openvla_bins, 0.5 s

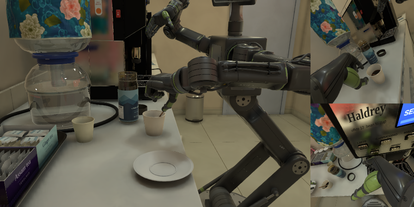R 19 -338 1192, -3 85 -52, -94 15 30, 96, tips 15 -12 123, 21 106 124, 4 106 125, -13 107 122, -28 104 102. L 14 -1 791, -21 71 67, 62 63 -47, 17, tips 15 -25 124, 15 -69 125, 6 -44 75, -10 -40 66, -21 -39 60. Camera 345, 0 -96 -28

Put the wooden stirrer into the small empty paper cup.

128 128 128 128 128 128 255 128 128 128 128 128 128 128 128 128 128 128 128 128 128 128 130 135 125 123 148 145 42 128 128 128 128 128 128 128 128 128 128 128 128 128 128 128
